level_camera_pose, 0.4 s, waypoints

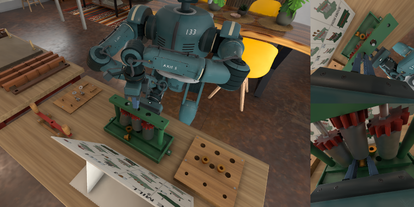R -37 617 462, -40 44 -80, -89 0 45, 28. L -51 457 441, 0 100 1, 12 -1 99, 10. Base. Camera 1475, 3 72 70, 100 -5 0
R491654365460544420411500545028 L487614360500600501512499599010 B500500500

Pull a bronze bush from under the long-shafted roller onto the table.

R491653366459542419411500545000 L488613361500600500512500599000
